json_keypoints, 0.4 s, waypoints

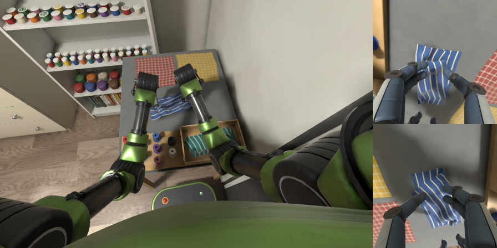R 608 -104 88, 0 0 -100, -99 17 0, 30, tips 0 -24 146, 12 23 147, -12 23 147. L 601 64 86, 0 0 -100, 99 12 0, 30, tips 0 24 146, 12 -22 147, -12 -23 147. Base. Camera 95 -12 808, 43 -8 -90, -18 -98 0
{"right": {"points": [608.8, -103.3, 207.6, 632.9, -108.0, 87.5, 583.9, -99.6, 87.6], "thumb": [0.0, -24.1, 145.7], "index": [11.5, 22.6, 146.8], "middle": [-11.5, 22.8, 146.8]}, "left": {"points": [601.8, 64.1, 206.3, 625.9, 67.0, 86.2, 576.6, 61.3, 86.4], "thumb": [0.0, 24.2, 145.9], "index": [11.5, -22.4, 146.7], "middle": [-11.5, -22.9, 146.7]}, "base": [0.0, 0.0, 0.000]}

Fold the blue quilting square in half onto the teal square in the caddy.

{"right": {"points": [648.9, -127.7, 192.5, 673.7, -131.7, 72.6, 625.0, -124.8, 72.4], "thumb": [0.0, -24.3, 146.3], "index": [11.5, 22.3, 146.8], "middle": [-11.5, 22.4, 146.7]}, "left": {"points": [661.9, 75.8, 191.9, 687.0, 77.4, 72.0, 637.5, 73.8, 71.8], "thumb": [0.0, 24.6, 146.2], "index": [11.5, -23.3, 147.1], "middle": [-11.5, -22.8, 146.8]}, "base": [0.0, 0.1, 0.000]}
